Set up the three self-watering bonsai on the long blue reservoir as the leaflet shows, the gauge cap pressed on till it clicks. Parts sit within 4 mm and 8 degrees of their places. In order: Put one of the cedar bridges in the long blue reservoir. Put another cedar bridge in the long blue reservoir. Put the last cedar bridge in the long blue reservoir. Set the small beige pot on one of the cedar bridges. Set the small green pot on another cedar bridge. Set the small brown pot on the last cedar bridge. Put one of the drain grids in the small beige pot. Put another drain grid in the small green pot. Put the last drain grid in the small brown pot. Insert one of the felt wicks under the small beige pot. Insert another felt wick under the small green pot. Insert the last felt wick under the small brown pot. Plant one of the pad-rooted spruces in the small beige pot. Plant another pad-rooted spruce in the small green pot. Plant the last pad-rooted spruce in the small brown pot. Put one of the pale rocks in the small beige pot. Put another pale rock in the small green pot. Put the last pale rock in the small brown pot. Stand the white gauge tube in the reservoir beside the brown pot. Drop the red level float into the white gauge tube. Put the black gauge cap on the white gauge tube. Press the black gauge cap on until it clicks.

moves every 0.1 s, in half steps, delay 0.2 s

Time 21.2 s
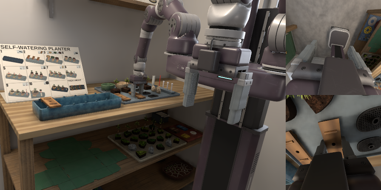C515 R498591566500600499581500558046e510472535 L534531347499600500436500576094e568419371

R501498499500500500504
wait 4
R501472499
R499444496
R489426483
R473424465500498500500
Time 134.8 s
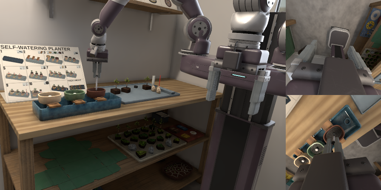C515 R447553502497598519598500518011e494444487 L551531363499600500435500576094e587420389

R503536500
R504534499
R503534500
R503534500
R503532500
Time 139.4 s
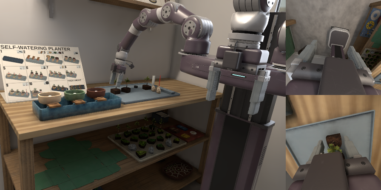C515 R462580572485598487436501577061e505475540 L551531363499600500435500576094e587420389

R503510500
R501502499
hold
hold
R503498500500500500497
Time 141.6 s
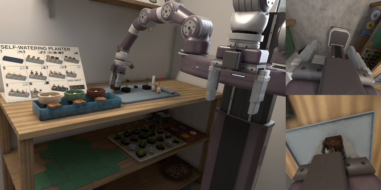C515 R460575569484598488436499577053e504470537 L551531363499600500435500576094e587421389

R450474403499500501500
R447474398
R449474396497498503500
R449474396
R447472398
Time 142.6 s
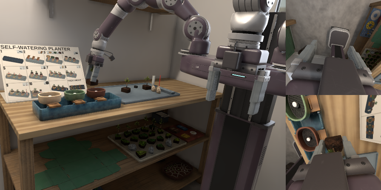C515 R431560517482597487436498577053e489456505 L551531363499600500435500576094e587420389

R446474396
R447472398
R447472398
R447476398497500503500
R448490402499500501500
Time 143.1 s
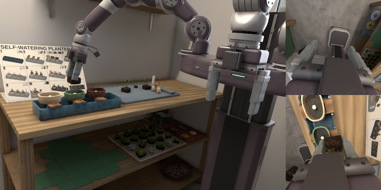C515 R418554491480597486436498577053e485456491 L551531363499600500435500576094e587420389

R453506412500500497500
R469526440500500494500
R485538470499500493500
R494526491499500496500
hold
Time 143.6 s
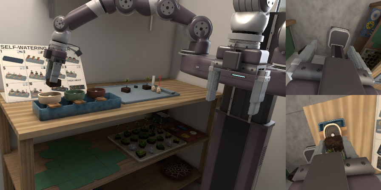C515 R405555467483598487436499577053e478470478 L551531363499600500435500576094e587420389

hold
R506496500
hold
R503500500
R503506500501500501500
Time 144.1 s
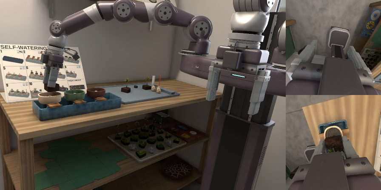C515 R404558466485598486436501577053e477476478 L551531363499600500435500576094e587420389

R503514500
R504518499
R504518499
R503520500
R503520500
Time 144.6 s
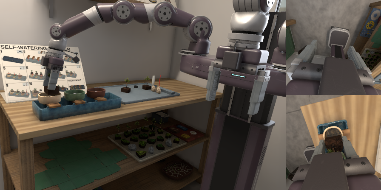C515 R404562466484598487436500577053e477478477 L551531363499600500435500576094e587420389

R503516500
R503508500
R503502500
hold
hold
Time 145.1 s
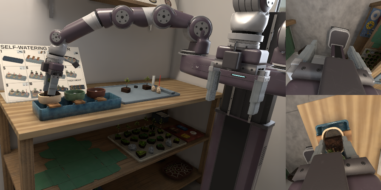C515 R404567466485598487436500577053e476483477 L551531363499600500435500576094e587420389

hold
hold
R506496500
hold
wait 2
R503496500500500500508
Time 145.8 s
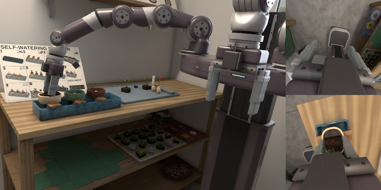C515 R404567466484598487436500577053e476482477 L551531363499600500435500576094e587420389

hold
hold
hold
R504484499
R504460499
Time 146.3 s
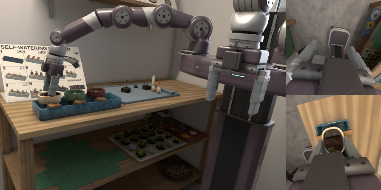C515 R404567466485598487436500577061e476482477 L551531363499600500435500576094e587420389

R504436501
R504422501
R504422499500500503500
R504430499499500507500
R514446517500498508500
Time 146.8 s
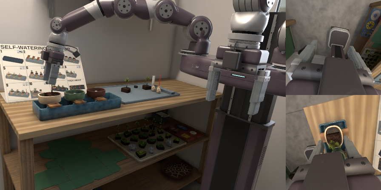C515 R404553466484598487436500577061e478472478 L551531363499600500435500576094e587420389

R532464547501496507500
R549484575503494503500
R560502595506492497500
R567514605506492494500
R570518608506492494500
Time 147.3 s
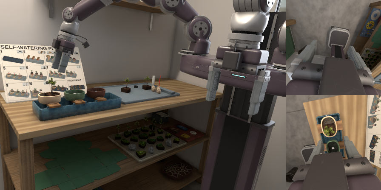C515 R413544481479597487433495574061e485452485 L551531363499600500435500576094e587420389

R568518607506490494500
R568516607507490493500
R570516608507492493500
R570518608506492494500
R570518611506492494500
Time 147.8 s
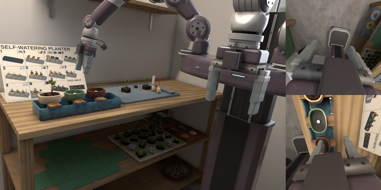C515 R430548507484598490427495568061e491448498 L551531363499600500435500576094e587420389

R568516609506492494500
R568518607507490493500
R568518609507490493500
R567516608506492494500
R567516608506492494500
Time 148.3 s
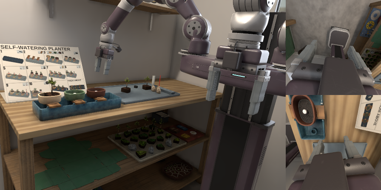C515 R450554540491599494421496561061e499449517 L551531363499600500435500576094e587421389

R568516609506490494500
R568516609506490494500
R568518609507492493500
R568518609507492493500
R559514597506492494500
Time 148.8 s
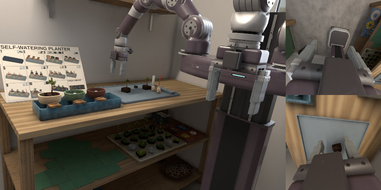C515 R467558567495600497416498554061e505453530 L551531363499600500435500576094e587421389

R546512575504494496500
R529506547503496497500
R514502520
hold
hold
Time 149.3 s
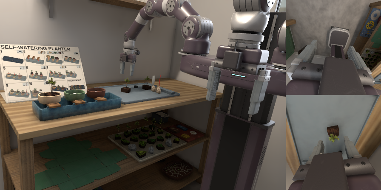C515 R479562587499600499413500549061e512462542 L551531363499600500435500576094e587421389

hold
hold
hold
R499498499
hold
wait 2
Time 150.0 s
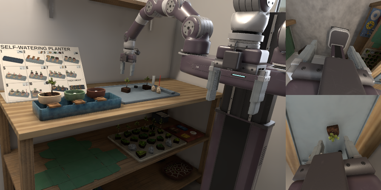C515 R479562587500600500413500549061e512462542 L551531363499600500435500576094e587421389

R504510499
R506524500501502499500
R504540499
R501552499
R501556499
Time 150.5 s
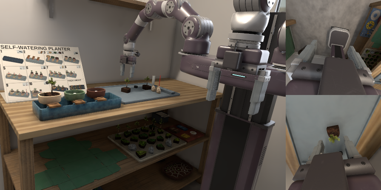C515 R479566587500600500413500550061e511464542 L551531363499600500435500576094e587421389

R501554499
R501556499
R501554499
R501536499
R501516499
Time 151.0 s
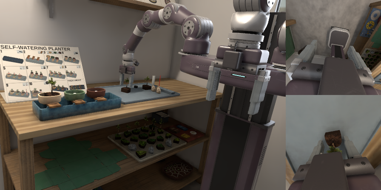C515 R479584587501600500413501550061e510479545 L551531363499600500435500576094e587421389

R501504499
hold
hold
R501498499500500500497
hold
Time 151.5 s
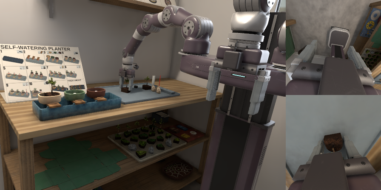C515 R479586587500600500413500550061e509481545 L551531363499600500435500576094e587421389

R503498500500500500497
hold
R501498499500500500497
hold
R501498499500500500497
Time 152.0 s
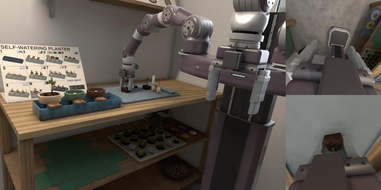C515 R479586587500600500413500550053e510482545 L551531363499600500435500576094e587421389

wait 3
R501472499
R500446494
R490434476501502501500
R478438452500504500500
R464452426500508500500
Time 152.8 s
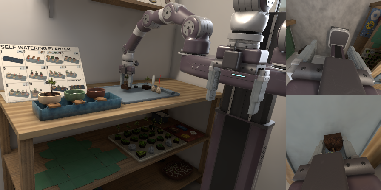C515 R479579586500600501413500550053e510476544 L551531363499600500435500576094e587420389

R454466405499510499500
R449472393499510499500
R446474391499510501500
R447472389499510501500
R447472386499510499500
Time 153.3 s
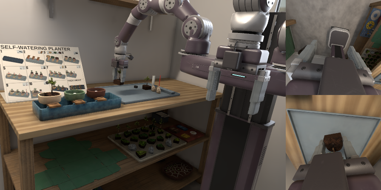C515 R467568563500600501418500557053e503461532 L551531363499600500435500576094e587421389

R446472388499510499500
R446472391497512500500
R446472391497512500500
R447472389499510501500
R446472388499510501500
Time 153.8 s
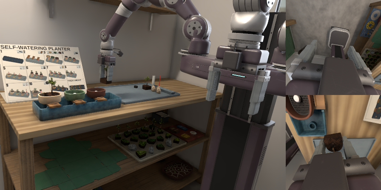C515 R450561530501600501425500566053e493452510 L551531363499600500435500576094e587420389

R444472389499510501500
R446472391499510501500
R446472391499512501500
R449486394497512500500
R453502403497510500500
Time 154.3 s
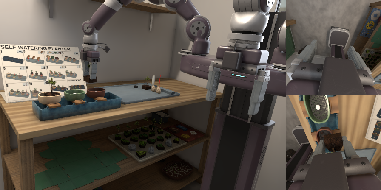C515 R435554503500600501431500572053e489451495 L551531363499600500435500576094e587420389

R467526432
R483540463499502501500
R496528484499502501500
hold
R503498500
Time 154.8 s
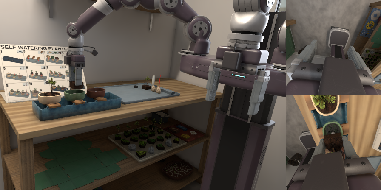C515 R426559484501600500435501576053e482460484 L551531363499600500435500576094e587420389

hold
hold
R503504500
R503514500501500501500
R503526500
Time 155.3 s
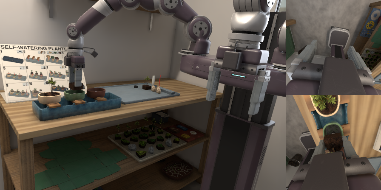C515 R426560484501600500436501576053e482461483 L551531363499600500435500576094e587420389

R503534500
R503528500
R503514500
hold
hold
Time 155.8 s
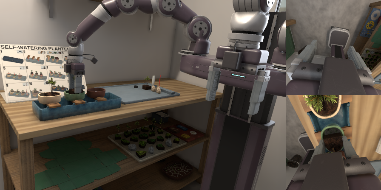C515 R426568484500600500436500576053e481466483 L551531363499600500435500576094e587420389

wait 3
R504496501
hold
R503496500
hold
hold
